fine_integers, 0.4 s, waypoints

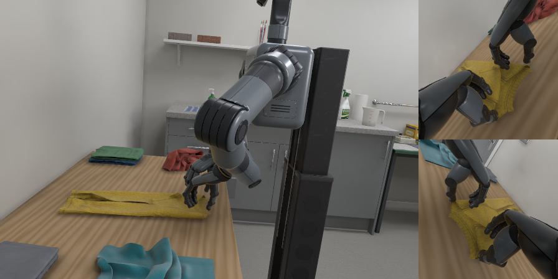R 253 -51 826, 5 2 -100, 85 52 5, 37, tips 17 20 123, 26 73 125, 6 73 124, -15 74 121. L 249 77 826, 5 -3 -100, -91 41 -6, 37, tips 17 -20 124, 26 -73 125, 6 -73 125, -15 -74 121. Base. Camera 277 1073 1277, -4 -97 -22, -100 2 9
25348,-5137,82570,15269,27089,641,3675,1694,1991,12318,2593,7322,12456,560,7309,12446,-1497,7364,12080,24887,7746,82616,-16986,26180,-844,3653,1722,-2028,12366,2591,-7321,12492,560,-7340,12465,-1498,-7372,12081,0,0,0

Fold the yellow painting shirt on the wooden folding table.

25774,-4984,79839,15268,27111,647,3671,1700,1970,12320,2600,7295,12457,560,7319,12446,-1511,7415,12081,25288,7726,79982,-16987,26186,-842,3669,1714,-2045,12366,2610,-7313,12494,560,-7401,12471,-1512,-7423,12082,13,0,-4
